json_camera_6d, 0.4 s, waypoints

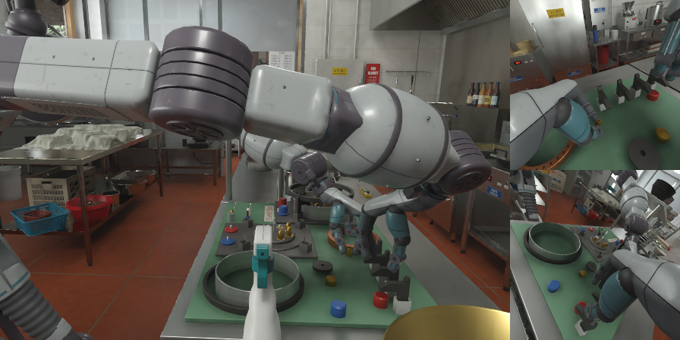R 264 179 745, -2 97 24, -46 -22 86, 45, tips 21 25 154, 30 91 155, 6 91 155. L 257 211 967, -6 98 -19, -99 -4 13, 2, tips 22 -42 153, 24 -73 156, 9 -54 84. Camera 466, 1 -97 -22
{"right": {"position": [0.264, 0.179, 0.745], "rotation": [-0.887, 0.096, -0.451, -0.461, -0.219, 0.860], "gripper": 0.045, "thumb": [0.021, 0.025, 0.154], "index": [0.030, 0.091, 0.155], "middle": [0.006, 0.091, 0.155]}, "left": {"position": [0.257, 0.211, 0.967], "rotation": [-0.118, -0.196, -0.973, -0.991, -0.038, 0.128], "gripper": 0.002, "thumb": [0.022, -0.042, 0.153], "index": [0.024, -0.073, 0.156], "middle": [0.009, -0.054, 0.084]}}

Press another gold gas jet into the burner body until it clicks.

{"right": {"position": [0.264, 0.179, 0.745], "rotation": [-0.888, 0.096, -0.450, -0.460, -0.219, 0.860], "gripper": 0.045, "thumb": [0.021, 0.025, 0.154], "index": [0.030, 0.091, 0.155], "middle": [0.006, 0.091, 0.155]}, "left": {"position": [0.259, 0.219, 0.971], "rotation": [-0.118, -0.216, -0.969, -0.991, -0.034, 0.129], "gripper": 0.000, "thumb": [0.023, -0.047, 0.152], "index": [0.025, -0.068, 0.154], "middle": [0.009, -0.054, 0.083]}}
